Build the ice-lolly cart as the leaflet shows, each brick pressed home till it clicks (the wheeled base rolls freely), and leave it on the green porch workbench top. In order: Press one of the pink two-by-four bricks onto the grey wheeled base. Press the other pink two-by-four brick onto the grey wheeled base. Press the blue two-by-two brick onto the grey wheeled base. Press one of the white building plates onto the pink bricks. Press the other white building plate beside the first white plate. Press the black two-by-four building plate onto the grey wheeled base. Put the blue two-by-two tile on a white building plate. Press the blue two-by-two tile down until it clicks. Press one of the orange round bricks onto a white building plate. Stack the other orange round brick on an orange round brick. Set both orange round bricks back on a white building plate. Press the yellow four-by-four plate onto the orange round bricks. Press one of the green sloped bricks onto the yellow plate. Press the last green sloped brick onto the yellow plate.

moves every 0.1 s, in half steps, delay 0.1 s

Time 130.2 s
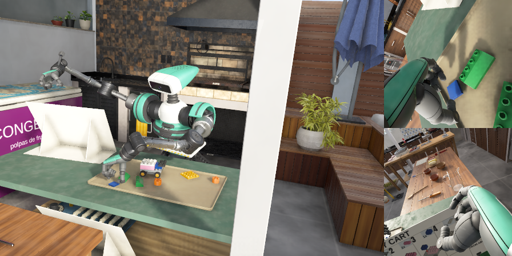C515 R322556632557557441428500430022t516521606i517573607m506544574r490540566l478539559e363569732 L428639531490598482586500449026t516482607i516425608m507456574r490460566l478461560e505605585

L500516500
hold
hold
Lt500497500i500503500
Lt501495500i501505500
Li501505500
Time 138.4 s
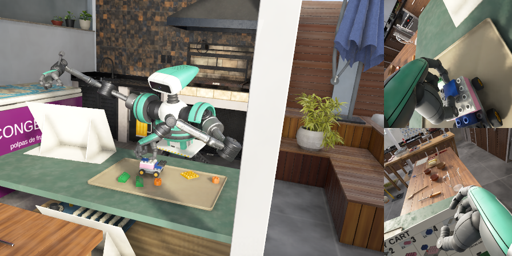C515 R322556632557557441428500430022t516521606i517573607m506544574r490540566l478539559e363569732 L455625566500598480600500497015t517475608i522434609m507454563r490457556l478458550e553611590

Lt501493497i500507497
Lt501501500i505501500
Lt501502500i505499500
Lt500503500i502498500
Lt500502500i500496500m500501502r500501501l500501501
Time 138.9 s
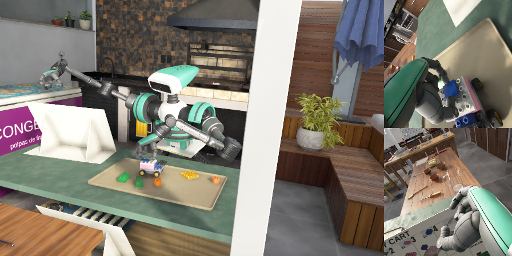C515 R322556632557557441428500430022t516521606i517573607m506544574r490540566l478539559e363569732 L454625566500598480600500497017t517476608i522434609m507454563r490457556l478458550e553611590

Lt500499499i498497499m500502506r500500503l501503503
Li498499499m500502507r500501504l500501504
Li498500499m500501507r500501503l501502504
L500492500i498500499m500500506r500502506l500501505
L502486501t500497500i498503500r500502506l500501505
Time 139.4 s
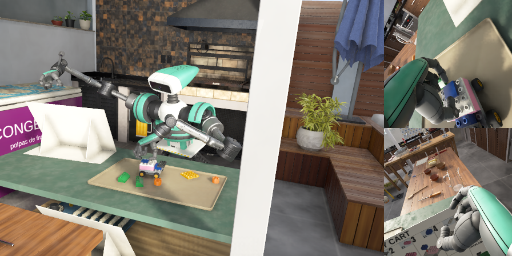C515 R322556632557557441428500430022t516521606i517573607m506544574r490540566l478539559e363569732 L454625566500598480600500497017t517476607i519431608m507457571r490458560l479460555e553611590

L507490500t501495500i499505500l500500504
L511500498
L510504497i500505500
Li500505500
Lt499498500i500505500
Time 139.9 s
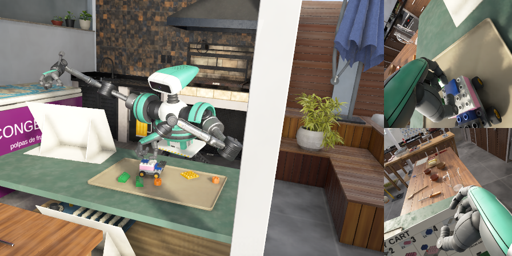C515 R322556632557557441428500430022t516521606i517573607m506544574r490540566l478539559e363569732 L456624565500598480600500497009t518471607i518436608m507456574r490460566l478461559e554610591

Lt500498500i501505500
Lt500497500i501505500
Lt500496500i501505500
Li501505500
Lt500496500i501505500
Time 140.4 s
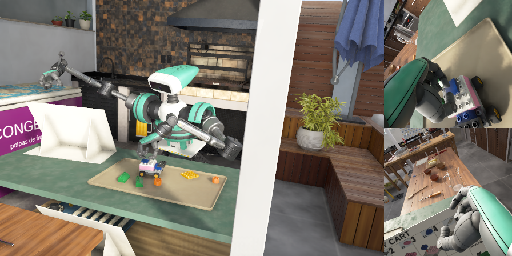C515 R322556632557557441428500430022t516521606i517573607m506544574r490540566l478539559e363569732 L456624565500598480600500497001t518467607i519444608m507456574r490460566l478461559e554610591

Lt500497499i500504499
Lt500497499
Lt500497500i500501500
Lt500497500i500501500
Lt500496500
Lt500495500
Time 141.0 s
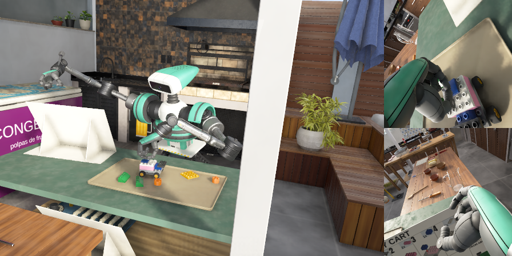C515 R322556632557557441428500430022t516521606i517573607m506544574r490540566l478539559e363569732 L456624565500598480600500497000t518462607i519448608m507456574r490460566l478461559e554610591

L503500500t500497498i501504498
Lt500498498i500503498m500500497r500500497l501500497
L504500498
Lm500500497r500500497
Lm500500497r500499498l500499498
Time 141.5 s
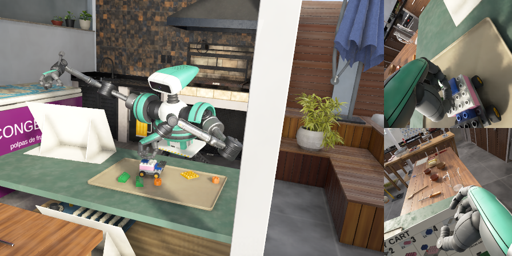C515 R322556632557557441428500430022t516521606i517573607m506544574r490540566l478539559e363569732 L457624565500598480600500497000t517460606i519449607m507456571r490460563l479461557e554610591

Lr500499498
hold
Ll500500499
L500502500
L500508500
L500512500
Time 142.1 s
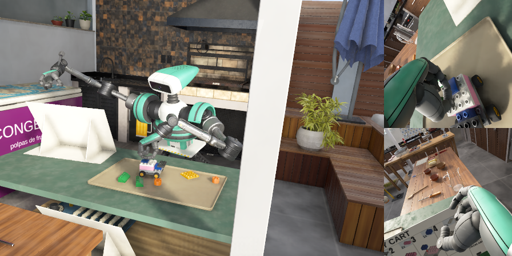C515 R322556632557557441428500430022t516521606i517573607m506544574r490540566l478539559e363569732 L457625565500598480600500497000t517460606i519449607m507456569r490459561l479460555e554610591

L500514500
L502514501i500501499
L502518501t501495497i501504498
L502522501t502486491i503512492
L501524498t504478485i505520486m500500498r499499498l500499499
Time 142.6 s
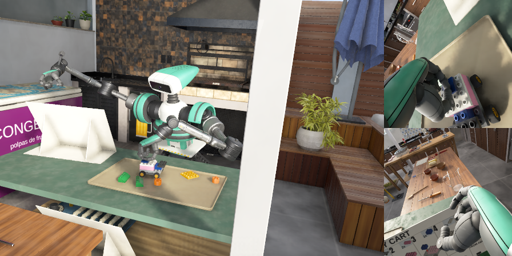C515 R322556632557557441428500430022t516521606i517573607m506544574r490540566l478539559e363569732 L456626565499598479600501497000t518460605i520449606m507456569r490459561l479460555e555611591

Lt504476484i505521485m500500497r500500497l500499498
Lr500500497
L501524498i505521484m500500497r500499497l500499498
L501526498l500499498
L503526500502500497500t504477483m500499498
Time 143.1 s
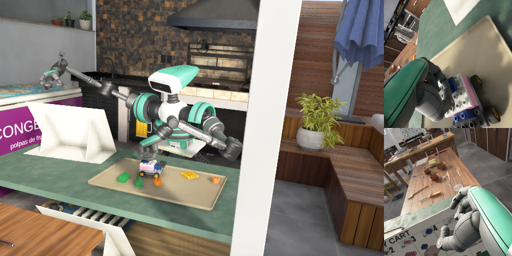C515 R322556632557557441428500430022t516521606i517573607m506544574r490540566l478539559e363569732 L456626565498598479600501497000t518459605i520450606m507456565r490458557l478458552e555611591

Lm500499498r500499499
Lt503480486i504518487m500500497r500499498l500499498
L501524498t502484490i503514490m500499497r500499498
Lt502489493i503510494r499499498
Lt501494496i501506497m500499497r499499498l500499498
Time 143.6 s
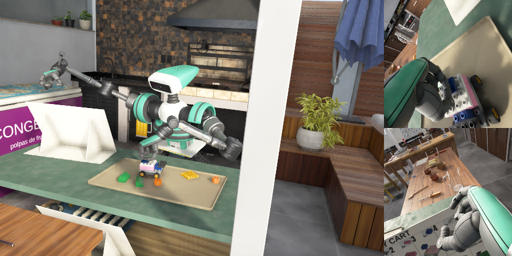C515 R322556632557557441428500430022t516521606i517573607m506544574r490540566l478539559e363569732 L456626565498598480600501497000t518459605i520449606m507455561r490457555l478457550e555611592

L503524500t500499499i500502500r500499498
Lt500501500i500500501m500500501r500499500l500501500
Li500499502m499501505r500501503l501502503
Lt500500501m499501506r500502505l501502504
Lt500496499i500502501m500501506r500502505l501502505
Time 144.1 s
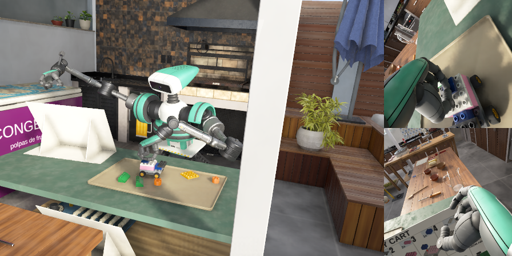C515 R322556632557557441428500430022t516521606i517573607m506544574r490540566l478539559e363569732 L456626565498598480600501497000t518461604i520450604m506455563r490457556l478459551e555611592

L500500497500500500500t502486493i502510495
L500500500501500498500t503478486i504518488m500500501r500500501l501500501
L500498500500500497500t504477485i505519486m500500498r500499498l501499499
L503486502t504477484i505520485l501499498
L502474501i505520484m500499498r500499497l500499498
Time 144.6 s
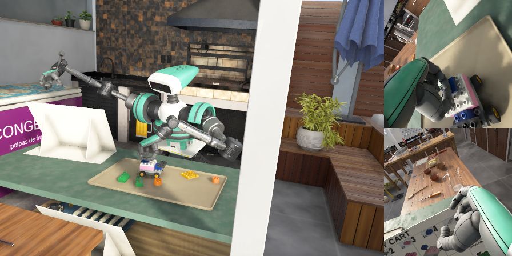C515 R322556632557557441428500430022t516521606i517573607m506544574r490540566l478539559e363569732 L457625565499598480600500497000t518459605i519450607m507456565r490457558l479459553e555611591

Lm500499498
L499492502t504477482i505521482
hold
Lt504479484i505519484m500500498r500499498l500499499
L500494500t503483487i504515488m500499497l500499498
L500486500t502487491i503511492r500499498
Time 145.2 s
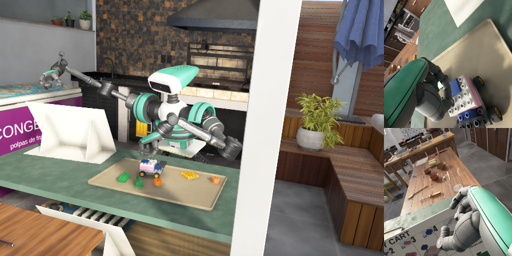C515 R322556632557557441428500430022t516521606i517573607m506544574r490540566l478539559e363569732 L457622565499598480600500497000t517459606i519450607m507455561r490456555l478457550e554610590

R500498500 L500480500499500502500t501492494i502507495m500499497r499499498l500499498
L500478500t500497497i501502498r499499498
L500482500t500501499i500499500m500500499
Lm500501504r500501502l501502502
Lt500501500i500499501m500502506r500502504l501502504
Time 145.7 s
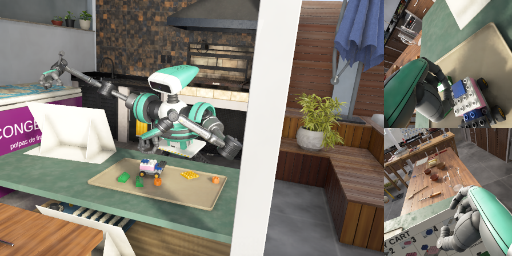C515 R322556632557557441428500430022t516521606i517573607m506544574r490540566l478539559e363569732 L456618565499598479600501497000t517461605i519448607m507454559r490456554l478457549e553609590

Lm500502507r500502505l501502505
Lt502491495i502508495m500501505r500501504l501501504
Lt502489493i502510493l500500501
Lt501493498i501505501m500501505l501501501
Lt501506512i499486516m499499524r500500501
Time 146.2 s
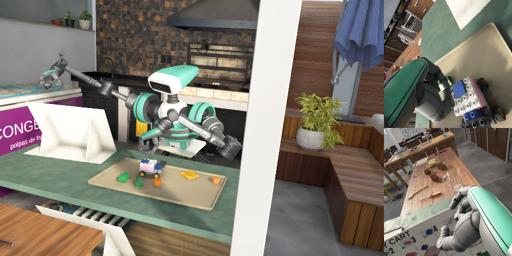C515 R322556632557557441428500430022t516521606i517573607m506544574r490540566l478539559e363569732 L456618565499598480600501497000t517460605i520450606m507456568r490458559l478459553e553609590

Lt498533521i499460522m497476550r500501503l501501502
Lt497551515i501450514m499452551r500501505l501502503
Lt497543507i505458501m500440534r500501505l501502503
Lt499525498i506479495m502458511r500501504l500501503
Lt500510498m502479501r500500502
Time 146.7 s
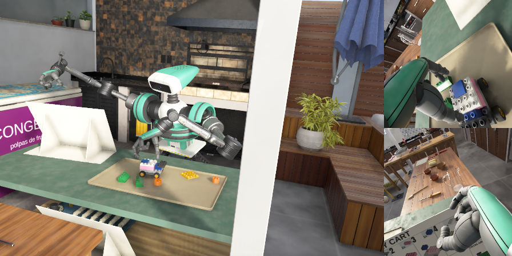C515 R322556632557557441428500430022t516521606i517573607m506544574r490540566l478539559e363569732 L456618565499598480600501497095t515509624i522397625m505401626r490460565l479462558e553609590

Lm501492500
L502500497502500501500t500495501i500502501m500503500l500499501
L513498482504498501500t500489502i500507501m500510500
L526498464509496501500t500488501i500511500
L541496443513496499500t500488500i500510500m500511500
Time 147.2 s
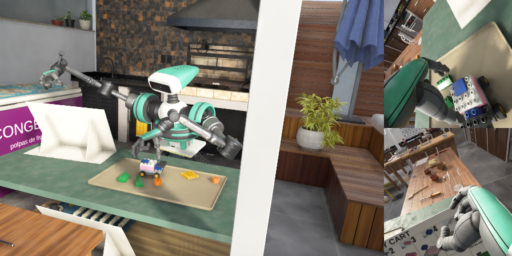C515 R322556632557557441428500430022t516521606i517573607m506544574r490540566l478539559e363569732 L459618562498598482600501498085t515503625i524403626m506403626r490460566l478461559e554609590

L549498429516494499500t500489500i500509500m500511500
L553498423517494500500t500488500i500511500m500512500
L552504424517494500500t500486500i500511500m500512500
L546514432514494501500t500489500i500510500m500511500
L536528447511496498500t500497500i500504500m500505500
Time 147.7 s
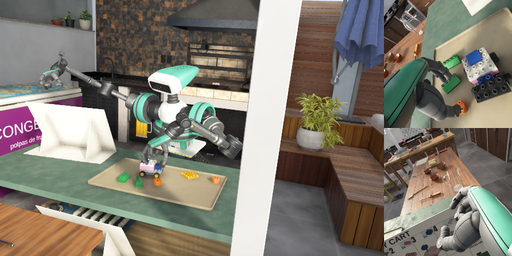C515 R322556632557557441428500430022t516521606i517573607m506544574r490540566l478539559e363569732 L471619544499600497600501503050t515485624i524419626m506420626r490460566l478461559e554608590

L522540469t500498500i500505500m500504500
L511542485503498500500t500498499i500502499m500503499
L504528495t501482497i499510498m500510497r500500498l501500499
Lt500498500i500502500m500501500r500500501l501500501
Lt501489498i499507499m500505499r500500499l500500499
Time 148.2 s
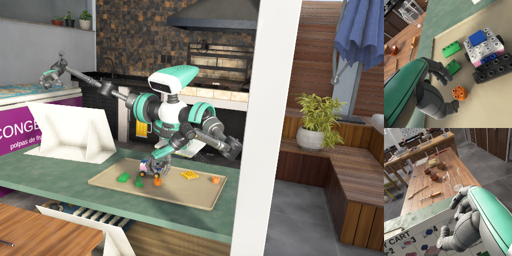C515 R322556632557557441428500430022t516521606i517573607m506544574r490540566l478539559e363569732 L474626540499600500600501505030t516474623i523428625m506429624r490460565l479461559e555610591

Lt499508502i501497501m500495502r500500501l500500501
Lm500497501
L499508502t499508501m500496501
L498522503501502498500i500498500
L496534505500504497500
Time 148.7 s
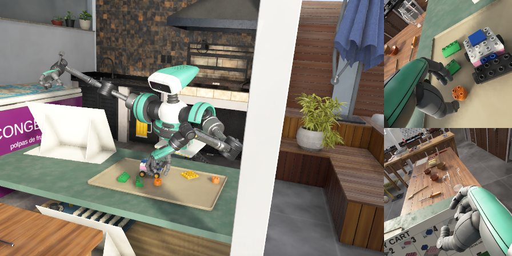C515 R322556632557557441428500430022t516521606i517573607m506544574r490540566l478539559e363569732 L474628540500600500600500504041t515482624i524425625m506425626r490460566l479461560e555610591

L496536502
L497532500
L500526500
L502516501
hold
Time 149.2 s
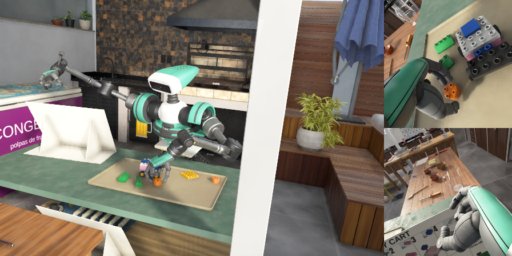C515 R322556632557557441428500430022t516521606i517573607m506544574r490540566l478539559e363569732 L474636540500600500600500503042t515482624i524425625m506425626r490460566l479461560e555613592

hold
hold
Lt500495500i500505500m500505500
hold
Lt500495500i500505500m500505500
Lt500496500i500505500m500506500
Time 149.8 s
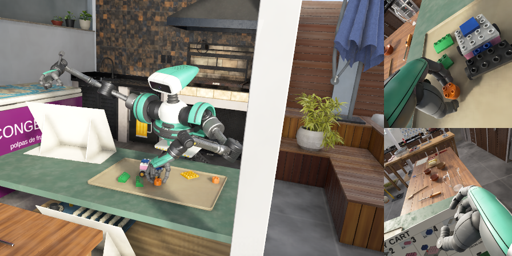C515 R322556632557557441428500430022t516521606i517573607m506544574r490540566l478539559e363569732 L474636540500600500600500503033t515477624i524429625m506430626r490460566l479461560e556613592

Lt500496500i500505500m500505500
Li500505500m500506500
Lt500501500i500505500m500501500
L500500500t501492498i499503499m500504498
Lt503474492i498511497m499512495r500500498l500500498
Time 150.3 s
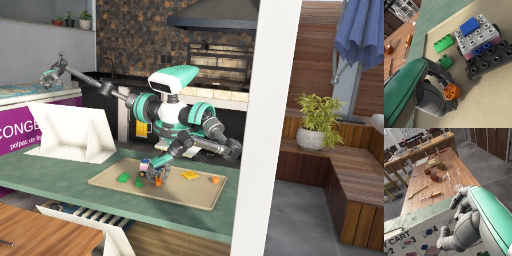C515 R322556632557557441428500430022t516521606i517573607m506544574r490540566l478539559e363569732 L474636540500600500600500503027t515477624i524435626m506434626r490460566l479461560e555613592

Lt505458482i497518493m499519491r500500497
Lt505456478i497522491m499522489l501500497
Lt505457479i497523491m499523489r500500497l501499497
Li497524491r500500497
Ll501499498
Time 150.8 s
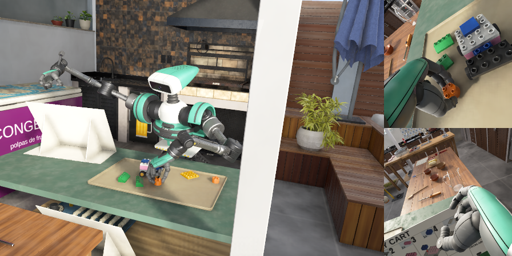C515 R322556632557557441428500430022t516521606i517573607m506544574r490540566l478539559e363569732 L474636540500600500600500503019t516471623i524433626m499440623r490460562l479460556e555613592

Li496526489m506516492r500500497l500500498
L500498500
L500482500t503460480i495527489r500499497l500500498
L499460502e496482492
L500434503500498500500t500463482i494527489m501517491r500499498l500499498
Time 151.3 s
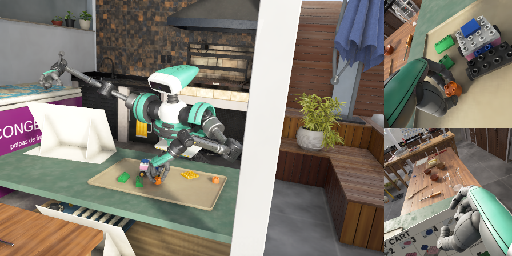C515 R322556632557557441428500430022t516521606i517573607m506544574r490540566l478539559e363569732 L473632540500600500600500503020t517470623i528433626m504438625r490459558l479460553e555612591

L499422504500494500500t499470487i493522491m501514493r500499498l500499498
L496428516502476501500t500472489i492521492m502513494
L491442526502458501500m502514493l500499499
L489460532500448500500t502471488r499499499
L488476533500446500500t504465485i496523492m500516493
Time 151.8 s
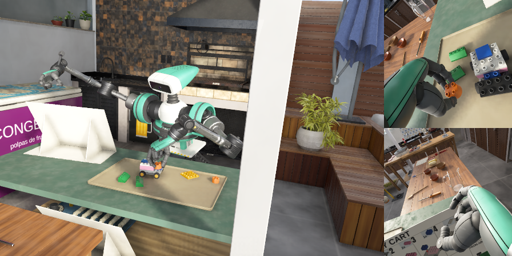C515 R322556632557557441428500430022t516521606i517573607m506544574r490540566l478539559e363569732 L472617545500600500596500527021t513472624i524433625m506437625r490458556l478458551e557606591

L488490533500446500500t505461482i496525491m500517492
L488496533502446501500t507459479i496527489m500517491r500499500
L488500533503446500500t508459479i495531487m499516493
L488500533501444498500t506476486i499514494m498514493
L487500532500446500500t500514507i503491504m499495505r500503510l501503509
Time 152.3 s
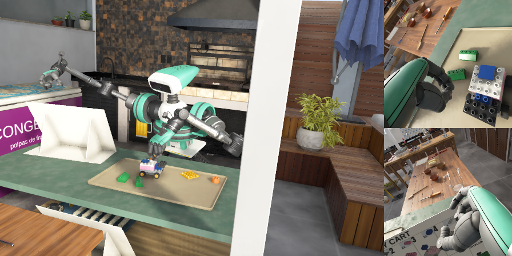C515 R322556632557557441428500430022t516521606i517573607m506544574r490540566l478539559e363569732 L469615553500600500573499568000t515452618i522448622m507447621r490457556l478458551e559605592

L492498521500464500500t500510507i502495504m499499504
Lt500508506m499500503
Lt500500502i501503501m500503501
L500500500500500500500t500499500i500502500m500499500
Lt500508500i500495500m500491500
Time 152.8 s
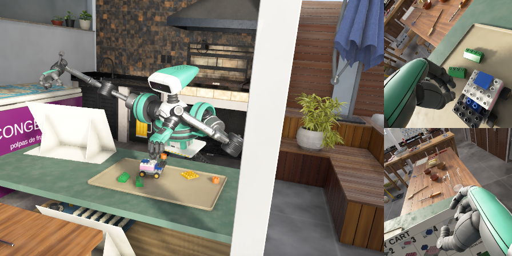C515 R322556632557557441428500430022t516521606i517573607m506544574r490540566l478539559e363569732 L468615555500600500561500579000t515460624i524444626m506447625r490460566l479461560e557605591

Lt500515500i500488500m500485500
Lt500519500i500483500m500482500
Lt500515500i500486500m500486500
hold
hold
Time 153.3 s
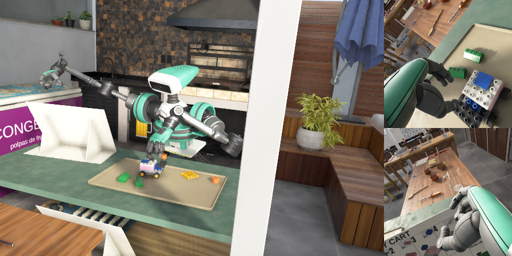C515 R322556632557557441428500430022t516521606i517573607m506544574r490540566l478539559e363569732 L468615556500600500561500579039t515480624i524426626m506426625r490460566l479461560e557605591

hold
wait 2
L502498501
L502486501
L502468501
L500456500
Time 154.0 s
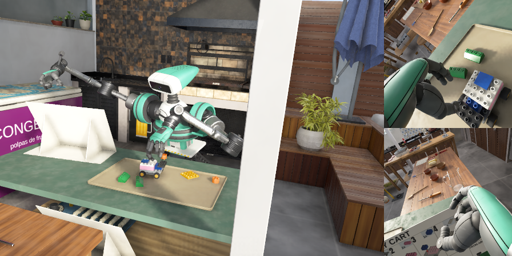C515 R322556632557557441428500430022t516521606i517573607m506544574r490540566l478539559e363569732 L468613556500600500561500579041t515482624i524425626m506425625r490460566l479461560e557605590

L500454500
L500468500
hold
hold
hold
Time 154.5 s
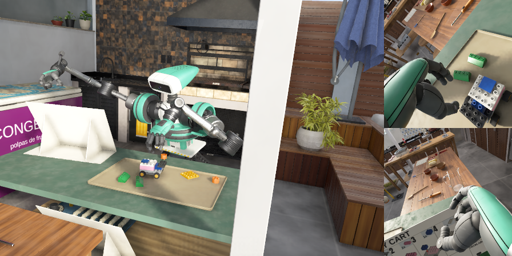C515 R322556632557557441428500430022t516521606i517573607m506544574r490540566l478539559e363569732 L468606556500600500561500579041t515482624i524425626m506425625r490460566l479461560e554603589

Li500499500
Lt501505501i499493501m499506497
Lt500515501i496483501m499519485
Lt500524500i495475499m499529466
L500498500t500525498i494477497m500525459
Lt500517497i494485497m501512466
Li496494498m501504485
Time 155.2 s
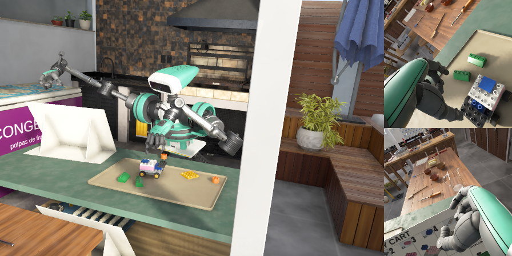C515 R322556632557557441428500430022t516521606i517573607m506544574r490540566l478539559e363569732 L468606556500600500561500579065t515507624i518398625m505456587r490460566l479461560e554603589

Lm501501494
Lm500500497
L501502506502502501500t500491502i500509502
L504506522505510506500t500485502i500515502m500499498
L507512542509520511500t501483501i500517501
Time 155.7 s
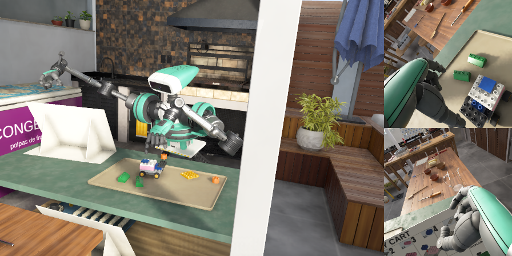C515 R322556632557557441428500430022t516521606i517573607m506544574r490540566l478539559e363569732 L468607556500600501562500579065t515508624i515399625m506457575r490460566l479461560e555603589

L508518560514528515500t500488500i500512500
L508524575519536518500t500490500i500511500
L510530586525542520500t500493500i500511500
L509534593529544521500t500494500i500505500
L509536597530546519500t500496500i500505500e559478548
